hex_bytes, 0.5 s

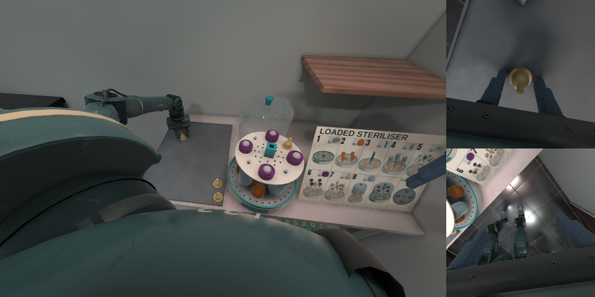R 394 240 97, 0 100 0, 80 0 -59, 110. L -224 572 597, 0 100 0, 97 0 23, 46. Base. Head 36 49. Camera 597, 0 75 66, 100 0 0

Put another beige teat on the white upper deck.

8008008008008008000007FE800806800800800CB5800800800800800
